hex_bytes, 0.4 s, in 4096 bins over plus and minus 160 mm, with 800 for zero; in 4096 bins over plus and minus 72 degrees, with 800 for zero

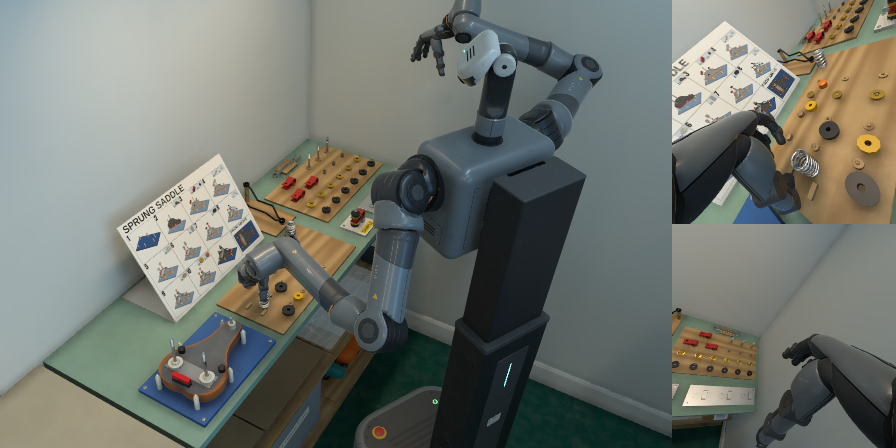R 299 787 1777, 0 100 0, -54 0 84, 96, tips 17 -13 122, 29 106 123, 6 107 125, -18 107 121. L -173 1217 1255, 1 100 1, 46 0 -89, 27, tips 17 -17 108, 27 -76 109, 6 -44 75, -13 -40 67. Base. Camera 1287, 2 62 79, 100 -3 0

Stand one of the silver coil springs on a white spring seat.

8008008008008008000008008008008008008008008008008008008008A98038EA7F67F48D8B99800800800800800800800800800800800800800800800
